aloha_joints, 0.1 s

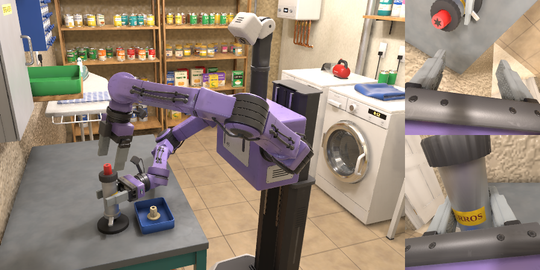R joints 48 30 106 107 -48 59 69, 601 16 115, 94 35 0, 35 -94 0, 50. L joints 132 22 64 78 93 95 -140, 579 90 284, 23 -7 -97, -35 93 -15, 80. Torso joints 628. Base. Camera 679 1002 720, -36 -85 -38, -92 38 1
[2.299, 0.391, 1.114, 1.361, 1.615, 1.663, -2.437, 0.86, 0.839, 0.523, 1.856, 1.870, -0.841, 1.021, 1.211, 0.53, 0.628, 0.000, 0.000, 0.000]

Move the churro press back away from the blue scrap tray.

[2.333, 0.496, 1.108, 1.476, 1.577, 1.594, -2.319, 0.86, 0.922, 0.510, 1.870, 1.885, -0.725, 1.042, 1.136, 0.42, 0.628, 0.000, 0.000, 0.000]
